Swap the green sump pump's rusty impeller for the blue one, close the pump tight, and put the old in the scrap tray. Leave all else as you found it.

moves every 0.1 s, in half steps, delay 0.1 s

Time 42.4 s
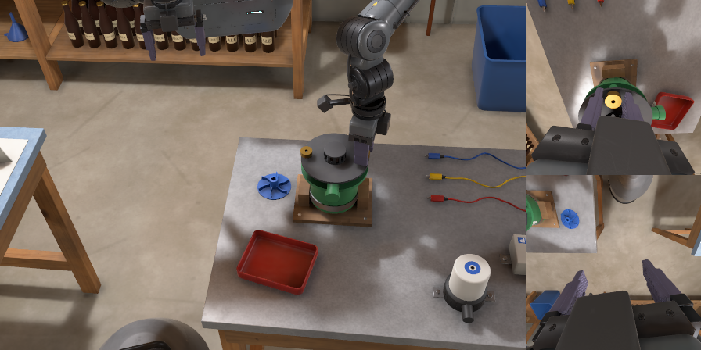C548 R440707525500600500400500493094e366640536 L537753488500600500456500410034e580659544

L500500500
hold
hold
L500500500500492500500
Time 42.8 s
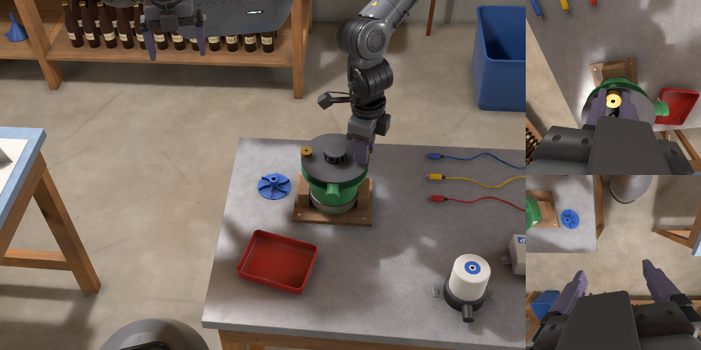C548 R440707525500600500400500493094e366640536 L537753488500600500454500411024e580659544

L500500500500452500500
L500500500500410500500
L500500500500392500500
L500500500500388500500e506512498
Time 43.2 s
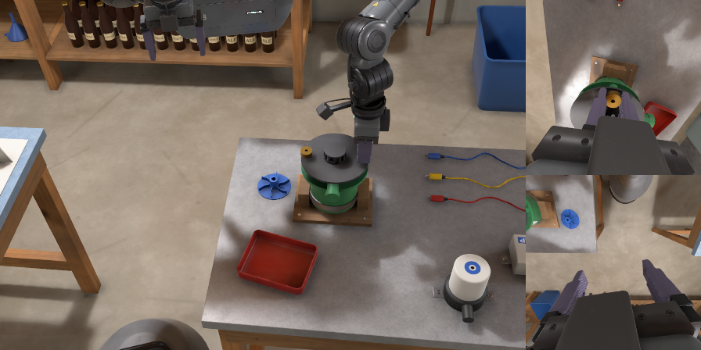C548 R440707525500600500400500493094e366640536 L537753488500600500510500400024e581662543

L500500500500386500500
L500500500500388500500
L500500500500388500500
L500500500500388500500e502504500
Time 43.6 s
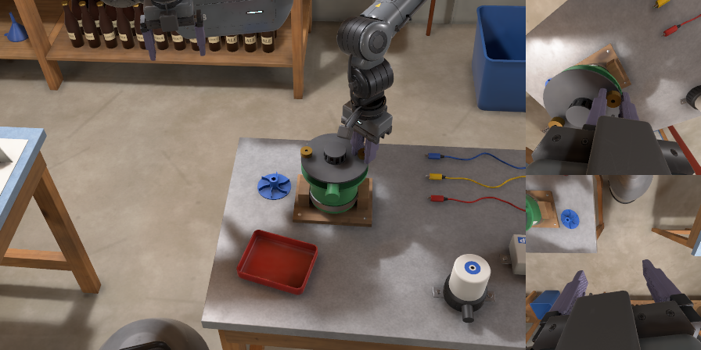C548 R440707525500600500400500493094e366640536 L537753488500600500582500443024e583666543

L500500500500388500500e494488502
L500500502500386500500
L500500502500386500500
L500500502502388500500e498498498
